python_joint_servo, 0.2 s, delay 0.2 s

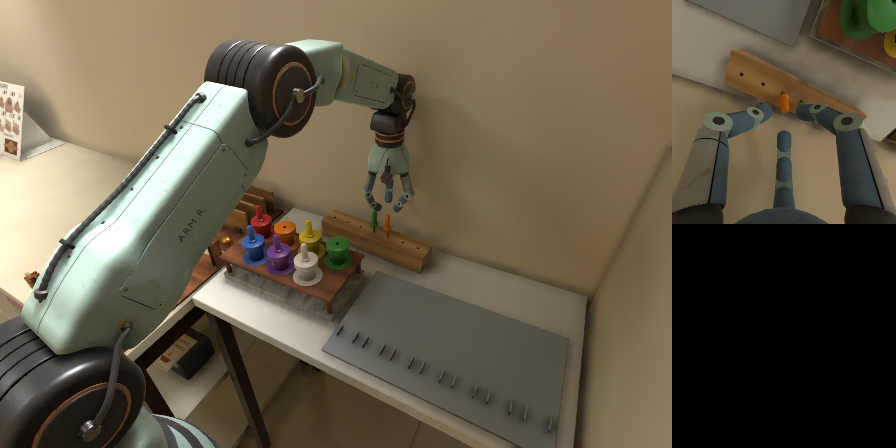R joints -6 46 59 -1 67 -84, 628 65 154, 0 -1 -100, -1 100 -1, 31, tips 0 -24 146, 21 12 146, -20 12 147. Torso joints 275. Base. Camera 11 -340 644, 59 55 -60, 65 -76 -5
arm.servo_j([-0.105, 0.810, 1.033, -0.024, 1.166, -1.468])
arm.gripper.move(0.031)
arm.move_thumb(0.000, -0.024, 0.146)
arm.move_index(0.021, 0.012, 0.146)
arm.move_middle(-0.020, 0.012, 0.147)
torso.move(0.275)
base.move(0.000, 0.000, 0.000)

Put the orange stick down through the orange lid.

arm.servo_j([-0.106, 0.844, 1.065, -0.025, 1.100, -1.466])
arm.gripper.move(0.022)
arm.move_thumb(0.000, -0.019, 0.146)
arm.move_index(0.018, 0.010, 0.146)
arm.move_middle(-0.016, 0.009, 0.147)
